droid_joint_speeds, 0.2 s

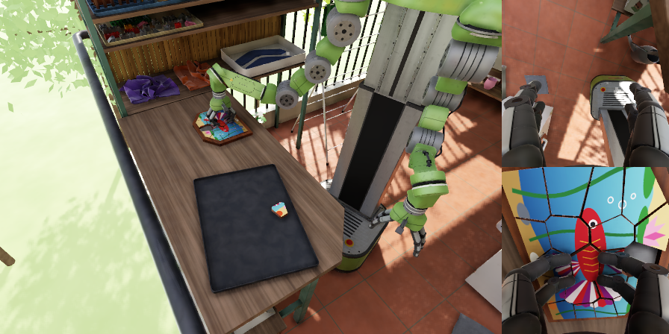R joints 56 22 4 84 125 142 91, 345 -587 18, 0 0 -100, 93 -37 0, 34, tips 18 -26 130, 18 24 130, -18 24 131, -18 -23 131. L joints 16 -26 53 86 61 -148 134, 396 290 39, 0 0 -100, 0 -100 0, 126, tips 18 74 147, 18 -74 147, -18 -74 147, -18 74 147. Torso joints 684. Base. Camera 1077 291 872, -51 -48 -72, -68 73 -1

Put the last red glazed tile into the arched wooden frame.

[0.00, 0.00, 0.00, 0.00, 0.00, 0.00, 0.00, 0.85, -0.001, -0.037, 0.017, -0.003, 0.050, 0.023, -0.002, 0.050, 0.020, -0.002, -0.050, 0.023, 0.00, 0.00, 0.00, 0.00, 0.00, 0.00, 0.00, 0.00, 0.000, 0.000, 0.000, 0.000, 0.000, 0.000, 0.000, 0.000, 0.000, 0.000, 0.000, 0.000, 0.000, 0.000, 0.000, 0.00]
